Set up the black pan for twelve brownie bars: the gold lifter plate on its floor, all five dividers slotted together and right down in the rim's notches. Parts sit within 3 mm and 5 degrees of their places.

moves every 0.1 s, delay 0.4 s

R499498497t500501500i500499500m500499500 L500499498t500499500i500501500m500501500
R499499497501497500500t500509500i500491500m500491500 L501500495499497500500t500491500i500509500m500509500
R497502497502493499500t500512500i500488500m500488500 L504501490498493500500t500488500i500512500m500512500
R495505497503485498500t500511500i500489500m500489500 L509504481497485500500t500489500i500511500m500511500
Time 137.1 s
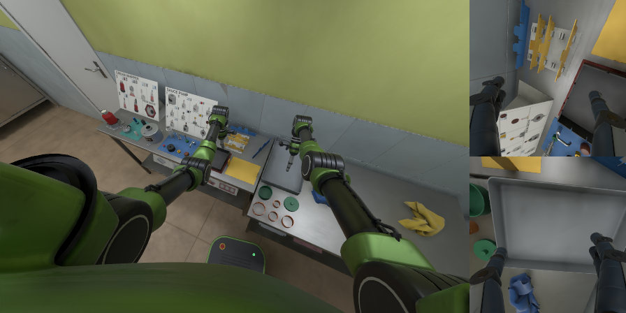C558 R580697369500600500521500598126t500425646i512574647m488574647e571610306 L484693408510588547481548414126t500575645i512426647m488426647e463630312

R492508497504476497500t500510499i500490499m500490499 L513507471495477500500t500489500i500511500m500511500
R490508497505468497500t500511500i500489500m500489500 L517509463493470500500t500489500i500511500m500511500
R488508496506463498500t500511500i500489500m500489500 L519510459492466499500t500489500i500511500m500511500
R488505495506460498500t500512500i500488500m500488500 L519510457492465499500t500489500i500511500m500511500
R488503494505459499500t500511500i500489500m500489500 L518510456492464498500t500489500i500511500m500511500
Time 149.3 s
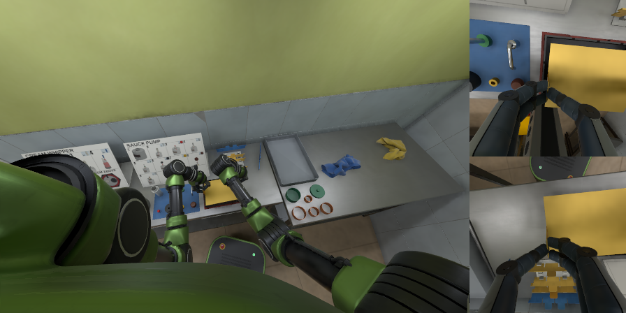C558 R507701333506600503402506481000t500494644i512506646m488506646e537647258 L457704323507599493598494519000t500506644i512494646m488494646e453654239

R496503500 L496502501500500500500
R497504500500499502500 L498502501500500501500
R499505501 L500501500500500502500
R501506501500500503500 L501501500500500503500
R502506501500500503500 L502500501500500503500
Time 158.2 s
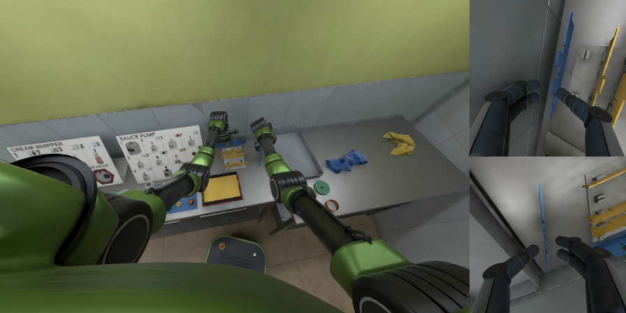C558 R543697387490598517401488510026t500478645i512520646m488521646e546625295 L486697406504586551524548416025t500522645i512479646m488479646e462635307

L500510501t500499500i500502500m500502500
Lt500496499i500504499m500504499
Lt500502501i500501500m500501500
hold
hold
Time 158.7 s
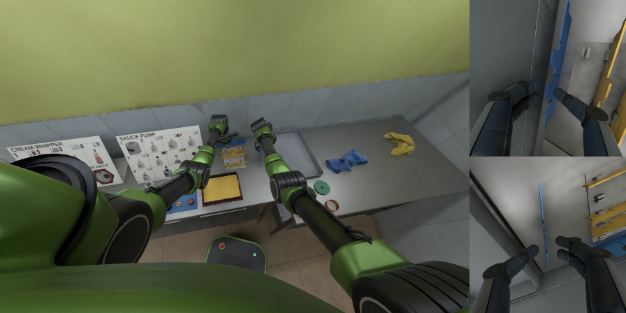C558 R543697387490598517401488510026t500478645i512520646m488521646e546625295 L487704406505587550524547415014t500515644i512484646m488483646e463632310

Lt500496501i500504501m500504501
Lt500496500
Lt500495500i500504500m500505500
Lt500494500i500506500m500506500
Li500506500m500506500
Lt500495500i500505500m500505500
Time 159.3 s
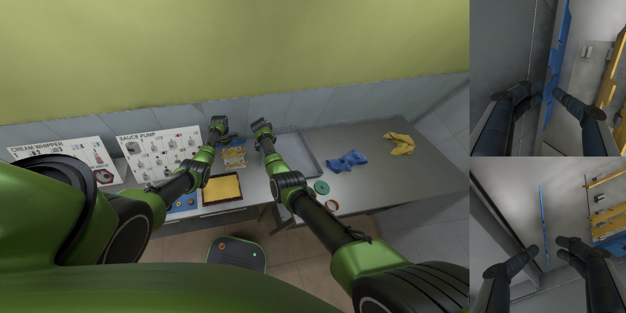C558 R543697387490598517401488510026t500478645i512520646m488521646e546625295 L487705407505587550524547415009t500513646i512487647m488487647e463632310

Lt500495497i500504498m500504498
Lt500485492i500511494m500512494
Lt500477485i500518490m500519489
Lt500475484i500519489m500519489
Lt500476486i500519490m500519490
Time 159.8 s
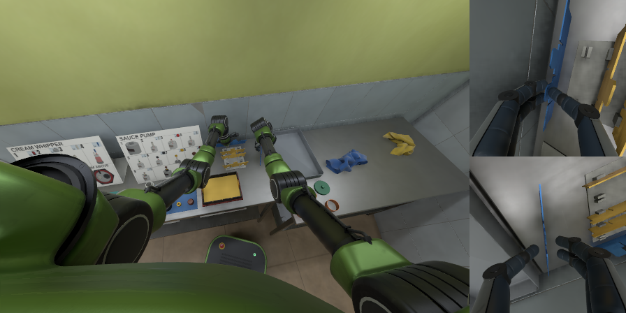C558 R543697387490598517401488510026t500478645i512520646m488521646e546625295 L487705407505587550524547415000t500509646i512492647m488492648e463632310

hold
Lm500520490
hold
L500494498
L500486497501501500500
L501476492502507501500
L501469482505516504500
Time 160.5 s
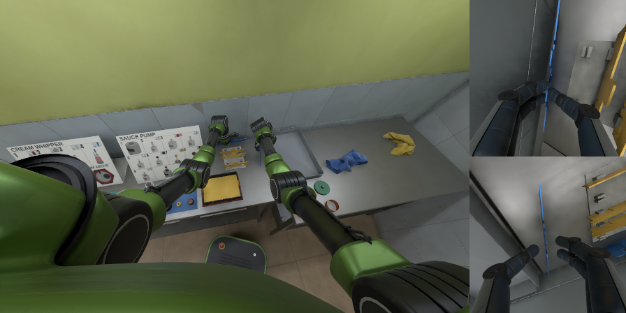C558 R543697387490598517401488510026t500478645i512520646m488521646e546625295 L487705407505587550524547415000t500506644i512493646m488494646e463632310

L502467472507525506500
L502470465509531507500
L501474463510534507500
L500479463510535506500
L499483464509535504500
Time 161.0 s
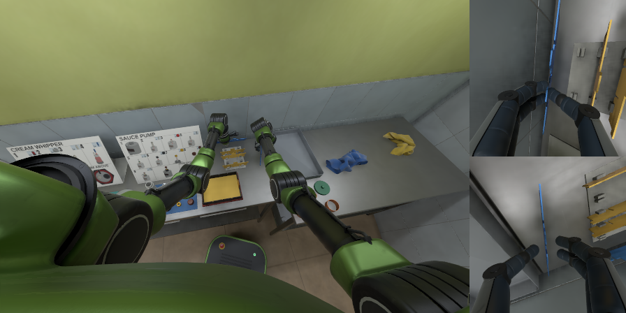C558 R543697387490598517401488510026t500478645i512520646m488521646e546625294 L487696402509585553509552415000t500506644i512493646m488494646e462638302

L498487464508536503500
L497491465506536502500
L495495465504537502500
L494499466502537501500
L492503466501537502500
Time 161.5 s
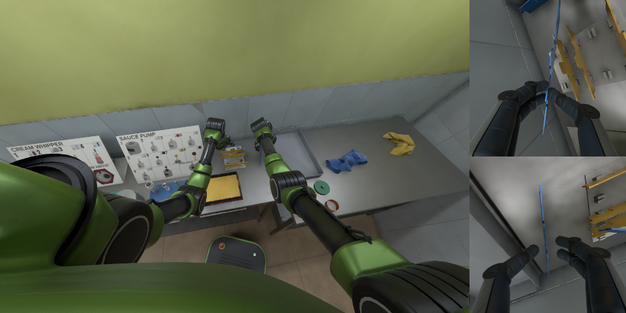C558 R543697387490598517401488510026t500478645i512520646m488521646e546625295 L488687387531578554464562431000t500506644i512493646m488494646e458647286

L491505467500537502500
L491506467499537503500
L490506467499537504500
L490505466499536506500
L489503466499536507500
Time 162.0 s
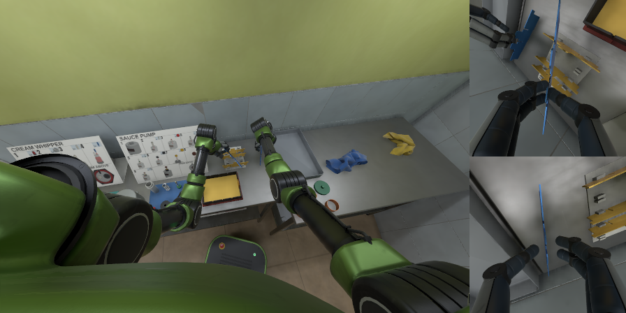C558 R543697387490598517401488510026t500478645i512520646m488521646e546625295 L485687372554578533432563463000t500506644i512493646m488494646e454651277

L488501466499536508500
L487500465499536510500t500478487i500520489m500520489
L487497465500536511500
L489496464501535512500
L492494465503535512500
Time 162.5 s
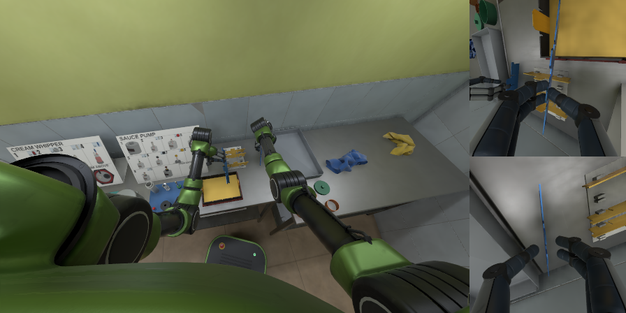C558 R543697387490598517401488510026t500478645i512520646m488521646e546625295 L481689358556583500417556503000t500506644i512493646m488494646e453652273

L497493466504535511500
L502493468505535511500
L508493469506535511500
L514492471507535510500
L519492472507535509500
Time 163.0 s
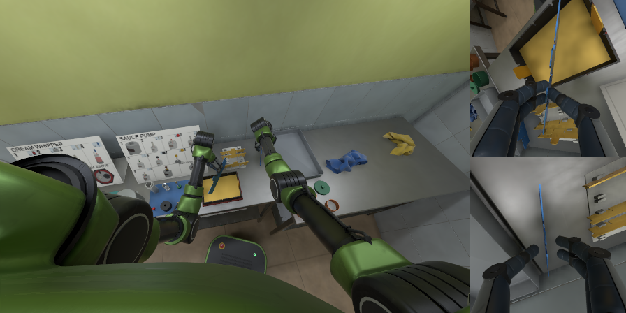C558 R543697387490598517401488510026t500478645i512520646m488521646e546625295 L476688342535591478423541548000t500506644i512494646m488494646e453654265

L522492474508535508500
L523497475509533507500
L522505478509530505500
L517513482506523503500
L510516489
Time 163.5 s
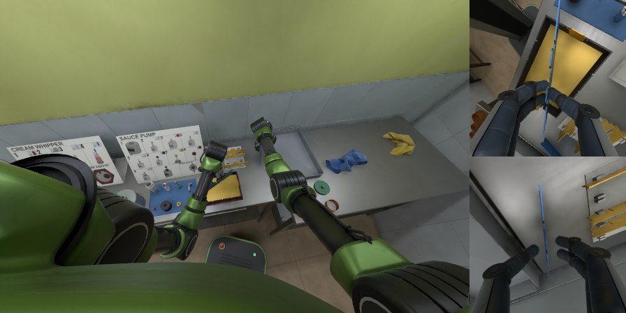C558 R543697387490598517401488510026t500478645i512520646m488521646e546624295 L481685330507597476453525585000t500506644i512494646m488494646e452655254

L504514495501505500500
L501510499
L500506499
hold
hold
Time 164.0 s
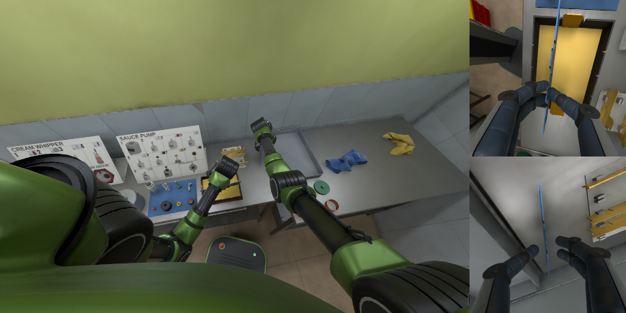C558 R543697387490598517401488510026t500478645i512520646m488521646e546624296 L487689325496599483480515597000t500506644i512494646m488494646e448655247

L500499499
hold
hold
hold
L501500499500500501500
L501502498500500503500
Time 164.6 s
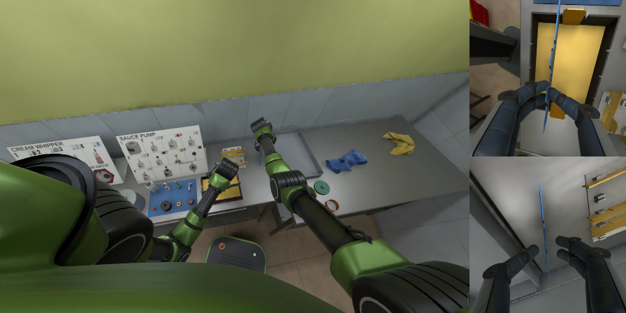C558 R543697387490598517401488510026t500478645i512520646m488521646e546624296 L487691325496599484480515597000t500506644i512494646m488494646e447655246

L501504498499500505500
L501505498
L501506499499500503500
L500506499
L500507499
L500506499
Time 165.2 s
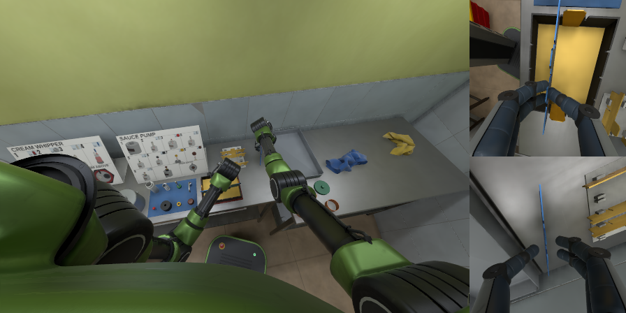C558 R543697387490598517401488510026t500478645i512520646m488521646e546624296 L487692324492598483480515597000t500506644i512494646m488494646e448655247

L499505499
L498503499
L497503498
L497504498
L499505499500500502500t500479488m500521489
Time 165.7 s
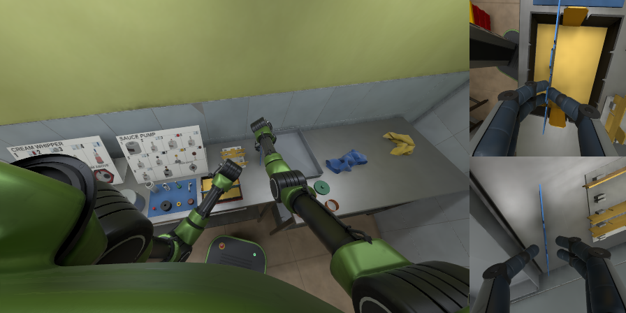C558 R543697387490598517401488510026t500478645i512520646m488521646e546624296 L487695324491598482480516597000t500506644i512494646m488494646e448655247

L501506499500500503500
L502506499499500504500
L502507499499500504500
L502506499
L501506499500500503500
